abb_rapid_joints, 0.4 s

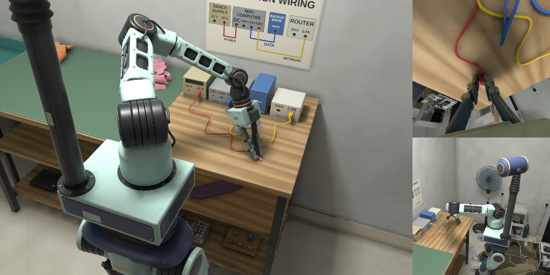R joints -35 77 -62 105 58 46 64, 454 -192 24, -16 -38 -91, 92 -40 1, 17. Torso joints 407. Base. Camera -594 -387 917, 74 27 -62, 36 -93 2
MoveAbsJ [-34.9,77.0,-62.5,104.7,58.1,46.4,64.2], vmax, fine, tool0;
g_MoveTo 16.6;
Set_torso [407.2];
Set_base [0.0,0.0,0.0];

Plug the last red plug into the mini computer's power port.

MoveAbsJ [-34.8,77.0,-62.2,104.9,58.6,45.7,64.0], vmax, fine, tool0;
g_MoveTo 0.0;
